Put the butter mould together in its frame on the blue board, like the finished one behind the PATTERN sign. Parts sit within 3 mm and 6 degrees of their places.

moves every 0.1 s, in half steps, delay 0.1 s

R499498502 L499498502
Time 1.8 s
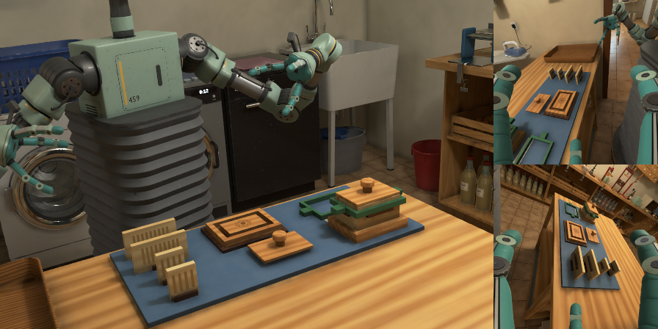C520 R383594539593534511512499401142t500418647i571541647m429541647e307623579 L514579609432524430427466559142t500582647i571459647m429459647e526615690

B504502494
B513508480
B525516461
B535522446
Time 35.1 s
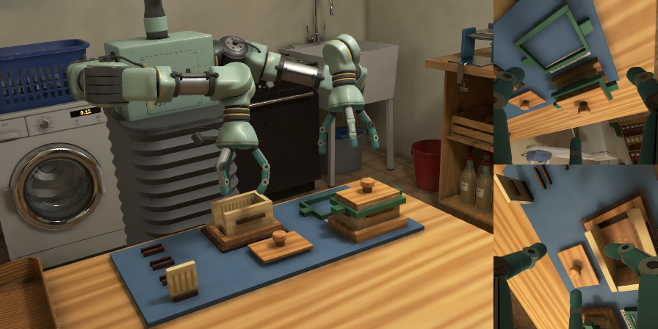C520 R482619522490593465539536585083t500450646i543525647m457525646e419551528 L556613569501591459590517541140t500578647i567461647m432461647e570593653

R434512379531422555500
R433514376537426547500
R435514377539432539500
R440518386534442530500
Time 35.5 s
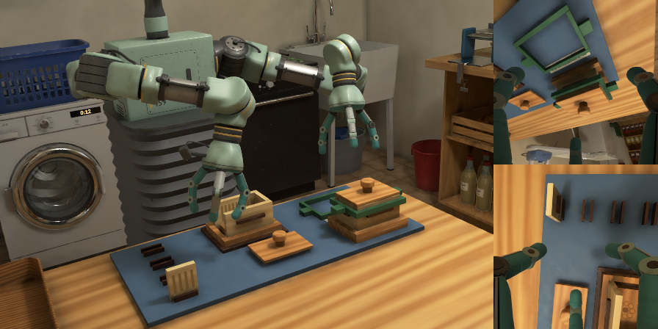C520 R471622502474593473491525596084t500450646i543525647m457525646e418549528 L556613569501591459590517541140t500578647i567461647m432461647e570593653

R445522402528452520500
R461528434518468513500
R475530464512482508500
R490522488
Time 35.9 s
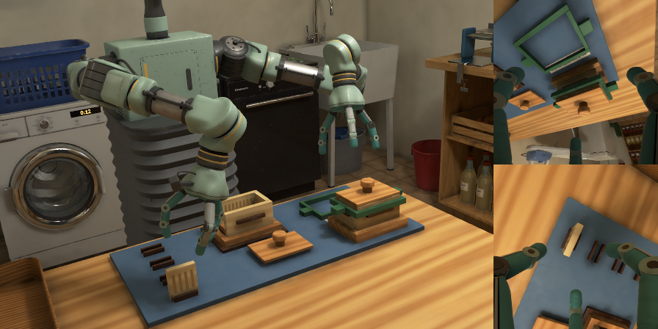C520 R461626484467593483459503591084t500450646i543525647m457525646e421554528 L556613569501591459590517541140t500578647i567461647m432461647e570593653

R495510497502496501500
hold
hold
hold
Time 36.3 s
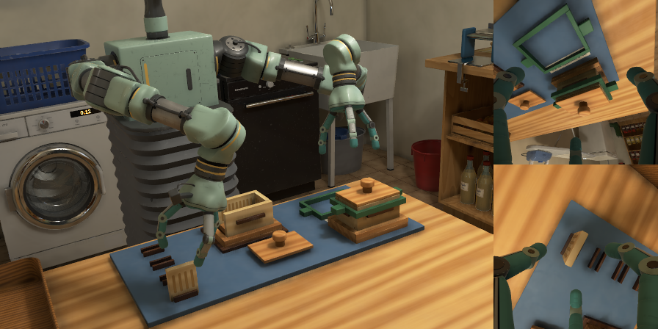C520 R461629482466593484456500590084t500450646i543525647m457525646e422557529 L556613569501591459590517541140t500578647i567461647m432461647e570593653

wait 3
R495498502
hold
hold
R493510501t500508500i493496500m507496500
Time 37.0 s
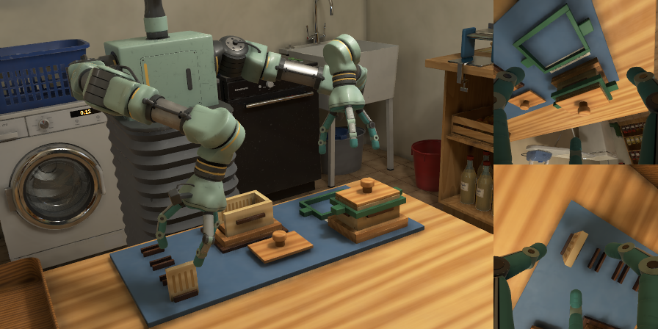C520 R460629482466593484456500590084t500450646i543525647m457525646e422557529 L556613569501591459590517541140t500578647i567461647m432461647e570593653

R487524498t500512500i490494500m510494500
R484534497498502499500t500512500i490494500m510494500
R485534495t500512500i490494500m510494500
R487526496t500512500i489494500m510494500
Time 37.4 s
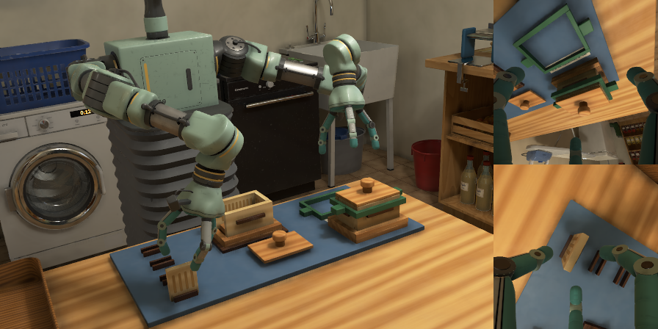C520 R459634481466593483456500590062t500462646i534520647m466520647e421561528 L556613569501591459590517541140t500578647i567461647m432461647e570593653

R489518499t500512500i489494500m510494500
Rt500512500i489494500m510494500
Rt500512500i489493500m510494500
Rt500512500i489493500m510494500
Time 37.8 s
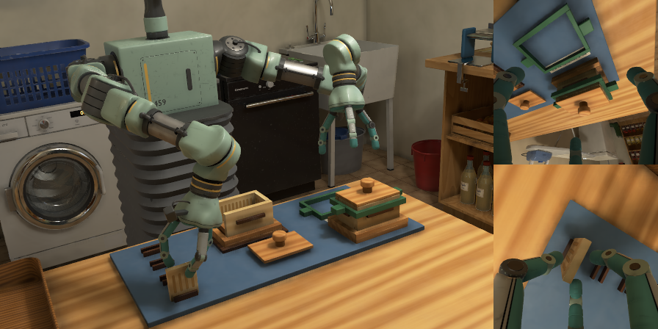C520 R458637480466593483457501590038t500475647i523514647m476514647e420562527 L556613569501591459590517541140t500578647i567461647m432461647e570593653

Rt500510500i489494500m511494500
Rt500505500i495497500m505497500
Rt500499499i500499499m505496499
Rt500508496i492493495m507494496
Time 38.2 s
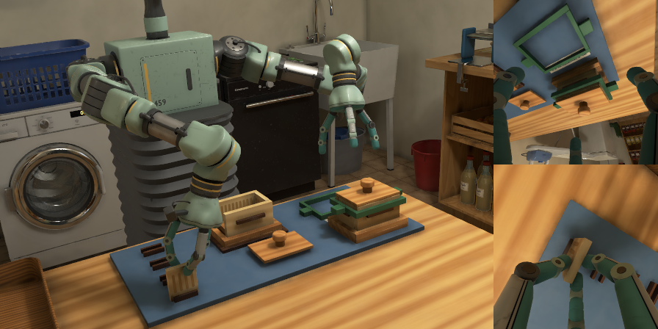C520 R458637480466593483456501590016t500485648i513509648m486510648e420562527 L556613569501591459590517541140t500578647i567461647m432461647e570593653

Rt500519490i479486486m520487487
Rt500528484i470482477m528482477
Rt500523487i481485485m519485485
R496488503t500522488i487486490m512487490 L496504503
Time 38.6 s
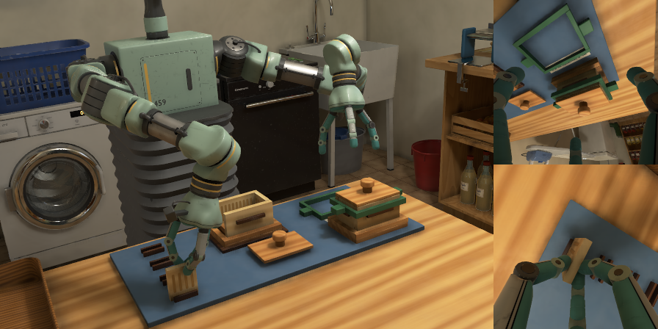C520 R458637480466593483456501590006t500485647i505507644m494508644e420562527 L556613569501591459590517541140t500578647i567461647m432461647e570593653

R497478505t500520489i488485490m511486491 L496510505503500499500
R498462517500492500500i489485490 L495520506507500499500
R503454535500482500500 L495526506509500500500
R508450562500462500500i490484490m510485490 L492536507513500500500
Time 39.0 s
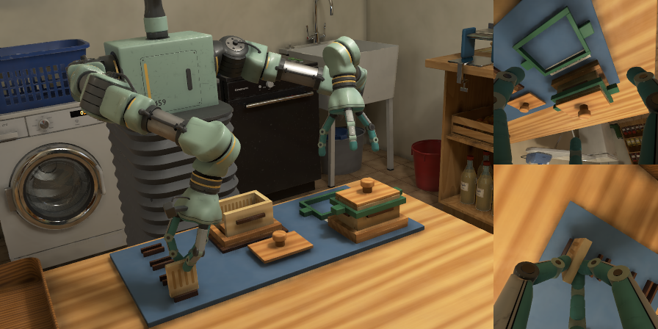C520 R458634481467593483455501590006t500485647i505507644m494507644e419560527 L556615570501592461590517541140t500578647i567461647m432461647e570593653

R513450584500444500500 L491540509518500500500e501494489
R516452604500424500500e448444493 L491548509524500501500e502490481
R518454613501412498500t500523487i488482488m512484489 L493554510529500501500
R518458618501402498500t500524486i488481487m512483488 L492562512530500501500
